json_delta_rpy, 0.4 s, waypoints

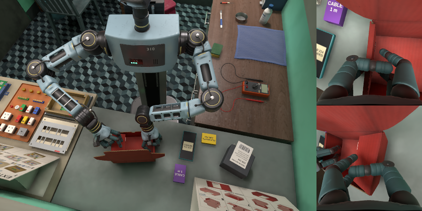R 459 -150 871, 32 49 -81, 25 -87 -42, 0, tips 19 -33 131, 19 -21 85, -19 30 130, -19 -33 132. L 452 49 837, 39 21 -90, 16 -97 -16, 0, tips 18 30 131, 19 24 81, -19 -7 127, -19 13 128. Base. Camera 748 105 1834, -47 -4 -88, -3 100 -3

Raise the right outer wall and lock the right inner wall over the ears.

{"right": {"position": {"x": 7.7, "y": -9.8, "z": -19.3}, "rotation": {"roll": -20.0, "pitch": -3.5, "yaw": -8.7}, "thumb": {"thumb_x": 0.0, "thumb_y": -0.3, "thumb_z": -0.3}, "index": {"index_x": 0.0, "index_y": 0.4, "index_z": 0.1}, "middle": {"middle_x": 0.0, "middle_y": 2.2, "middle_z": 2.4}, "ring": {"ring_x": 0.0, "ring_y": 0.6, "ring_z": -3.2}}, "left": {"position": {"x": 0.7, "y": 0.9, "z": -6.9}, "rotation": {"roll": 0.3, "pitch": 0.3, "yaw": -0.1}, "thumb": {"thumb_x": 0.0, "thumb_y": -0.2, "thumb_z": 0.0}, "index": {"index_x": 0.0, "index_y": 0.5, "index_z": 5.1}, "middle": {"middle_x": 0.0, "middle_y": 15.0, "middle_z": -8.8}, "ring": {"ring_x": 0.0, "ring_y": -13.6, "ring_z": -5.2}}}
